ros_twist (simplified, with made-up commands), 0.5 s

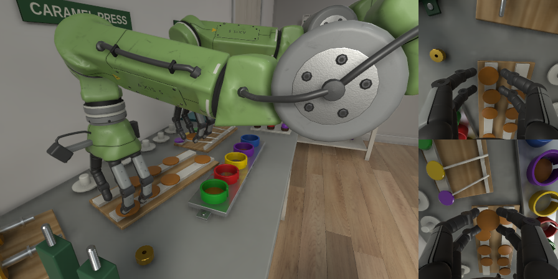R 570 -3 74, 1 0 -100, -99 12 -1, 28, tips 18 -23 146, 18 22 146, -18 22 146, -18 -22 147. L 544 263 48, 0 0 -100, 99 -11 0, 41, tips 18 29 146, 18 -28 146, -18 -29 146, -18 29 147. Base. Camera 226 461 298, 49 -78 -39, -85 -52 -3

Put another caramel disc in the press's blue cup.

right_twist: {linear: {x: -0.149, y: -0.187, z: 0.007}, angular: {x: 0.00, y: 0.00, z: 0.00}}
right_gripper: {position: 0.013}
right_thumb: {thumb_x: 0.000, thumb_y: 0.000, thumb_z: 0.000}
right_index: {index_x: 0.000, index_y: 0.000, index_z: 0.000}
right_middle: {middle_x: 0.000, middle_y: 0.000, middle_z: 0.000}
right_ring: {ring_x: 0.000, ring_y: 0.000, ring_z: 0.000}
left_twist: {linear: {x: 0.000, y: -0.001, z: 0.001}, angular: {x: 0.00, y: 0.00, z: 0.00}}
left_gripper: {position: 0.041}
left_thumb: {thumb_x: 0.000, thumb_y: 0.000, thumb_z: 0.000}
left_index: {index_x: 0.000, index_y: 0.000, index_z: 0.000}
left_middle: {middle_x: 0.000, middle_y: 0.000, middle_z: 0.000}
left_ring: {ring_x: 0.000, ring_y: 0.000, ring_z: 0.000}
cmd_vel: {linear: {x: 0.000, y: 0.000}, angular: {z: 0.000}}
